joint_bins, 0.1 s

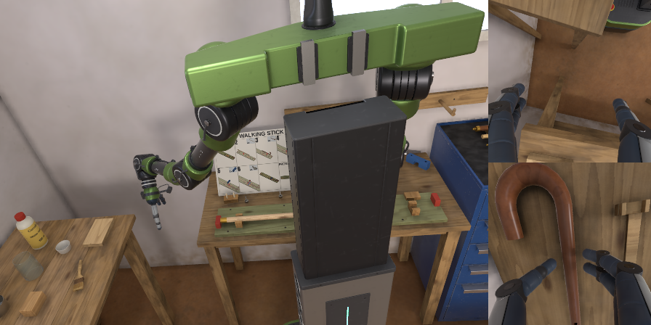R joints 22 18 52 16 -32 157, 576 -406 35, 0 0 -100, -99 17 0, 38, tips 0 -28 146, 12 27 146, -12 27 146. L joints 41 34 46 -27 -110 -43, 442 594 144, 0 0 -100, -100 0 0, 126, tips 0 75 145, 12 -74 147, -12 -74 147. Torso joints 816. Base. Camera -699 213 1171, 80 -1 -60, -12 -98 -15

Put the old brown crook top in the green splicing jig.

128 129 125 129 130 126 79 128 128 128 128 128 128 128 128 128 128 128 128 128 128 128 255 128 128 128 128 128 128 128 128 128 128 128 128 128
